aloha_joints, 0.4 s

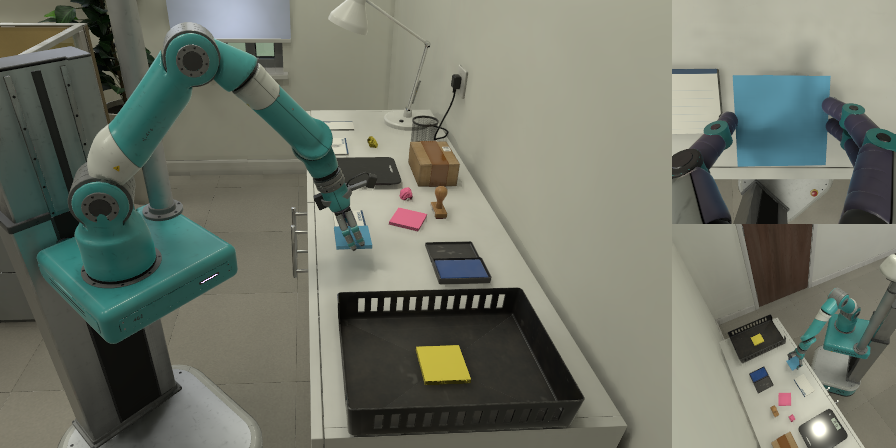R joints -58 32 106 -23 24 107, 329 384 870, 28 26 -92, 75 -66 5, 68, tips 0 -44 122, 10 36 123, -10 40 123. Torso joints 508. Camera 892 -314 1460, -56 63 -54, 75 67 1
[-1.008, 0.558, 1.858, -0.401, 0.415, 1.875, 0.64, 0.000, -0.044, 0.122, 0.010, 0.036, 0.123, -0.010, 0.040, 0.123, 0.508]

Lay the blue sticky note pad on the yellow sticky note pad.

[-1.001, 0.549, 1.851, -0.388, 0.430, 1.847, 0.50, 0.000, -0.026, 0.122, 0.010, 0.020, 0.121, -0.010, 0.028, 0.123, 0.508]
